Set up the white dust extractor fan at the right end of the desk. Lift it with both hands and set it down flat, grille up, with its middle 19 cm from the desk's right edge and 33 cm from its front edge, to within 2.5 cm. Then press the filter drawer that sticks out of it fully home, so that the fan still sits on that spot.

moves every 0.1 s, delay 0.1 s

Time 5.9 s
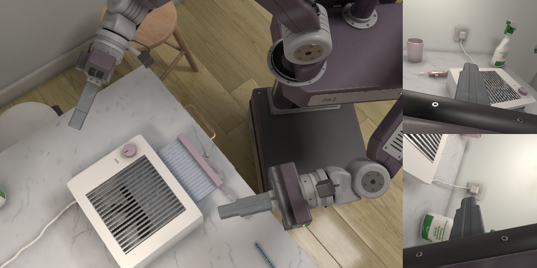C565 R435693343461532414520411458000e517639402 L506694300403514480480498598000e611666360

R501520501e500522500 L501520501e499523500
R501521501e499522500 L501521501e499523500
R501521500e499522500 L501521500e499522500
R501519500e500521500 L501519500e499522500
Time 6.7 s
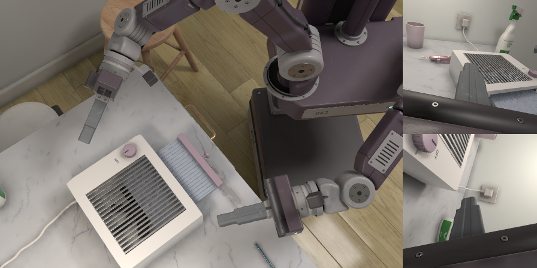C565 R435710343461532414520412458000e517655402 L506711300403514480480498598000e611682360

R501518501e500521500 L501519500e500521500
R501516501e501520500 L501516501e500520501
R501511500e502517500 L501511501e500517501
R501507500e501511500 L501507501e500511501
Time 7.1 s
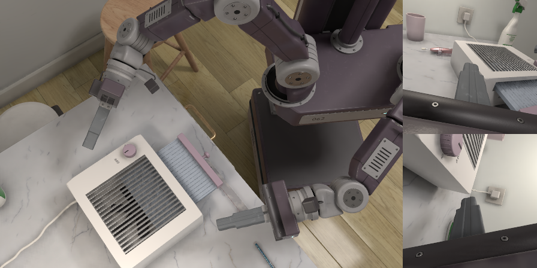C565 R435719343461532414520411458000e518665402 L506720300403514480480498598000e611692360

hold
hold
hold
hold
hold
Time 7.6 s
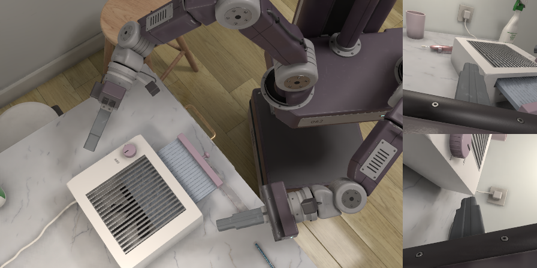C565 R435720343461532414520412458000e518666402 L506721300403514480480498598000e611693360

R499504499 L498504500
R496508497 L495508500
R493512495500501500500 L491513500499500500500
R492515494 L488516500
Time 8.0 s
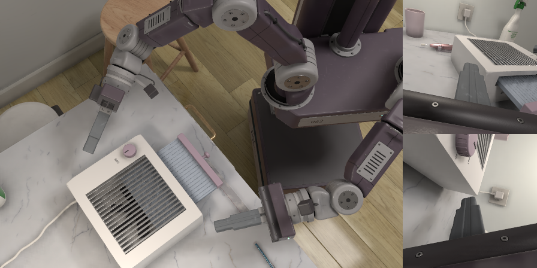C565 R434723342461532414520411458000e516667402 L505723300403514480480498598000e610695360

R494516491 L486517501499499500500
R495515489 L486515503499499500500
R499511490499501500500 L488511505
R503506491 L491507506
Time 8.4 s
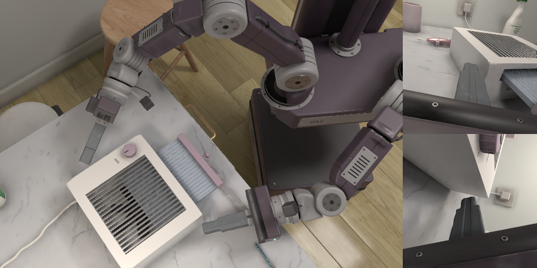C565 R431730338460532414519411458000e511672399 L498731301403514480479500598000e606703360

R508502493500499499500 L494502507499501500500
R511499494500498499500 L496499507
R511499495500497499500 L496498508500502501500
R513499494 L495498510
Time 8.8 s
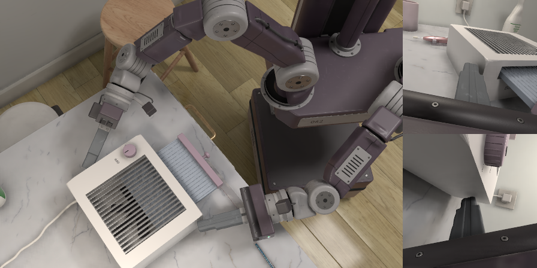C565 R433731336460532414518411458000e511671398 L497732302403514479479501598000e605704360

R513499494499496500500
hold
L492498511
hold
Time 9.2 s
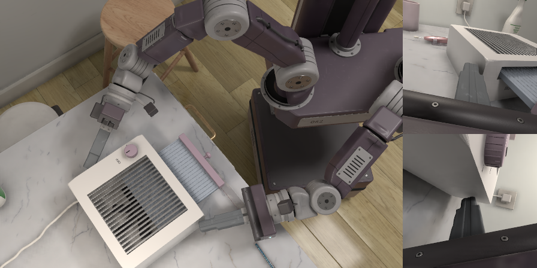C565 R433731336459532414518411458000e512671398 L497732302403513479479500598000e605703360

hold
R513493493 L491493512
R514487492500494499500 L490486513500504500500
R514475492 L490474514
